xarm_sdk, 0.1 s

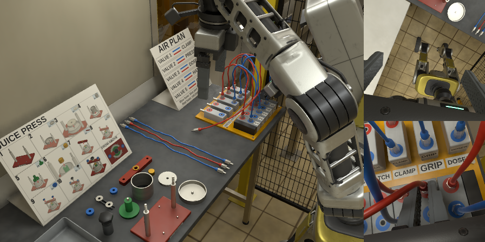R 344 -529 84, 59 -15 -79, -24 -97 0, 11. L 360 182 563, 0 0 -100, 0 -100 0, 110. Base. Camera 183 828 952, 28 -75 -60, -93 -36 0
right.set_servo_cartesian([344.4, -529.0, 84.1, 179.9, -37.7, -14.1])
right.set_gripper_position(89)
left.set_servo_cartesian([360.2, 181.9, 563.4, 180.0, -0.1, 0.1])
left.set_gripper_position(850)
base.move(0.0, 0.0, 0.0)

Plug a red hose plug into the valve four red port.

right.set_servo_cartesian([343.8, -528.9, 78.6, 180.0, -37.2, -14.1])
right.set_gripper_position(0)
left.set_servo_cartesian([360.8, 181.5, 563.5, 180.0, 0.0, 0.1])
base.move(0.0, 0.1, 0.0)
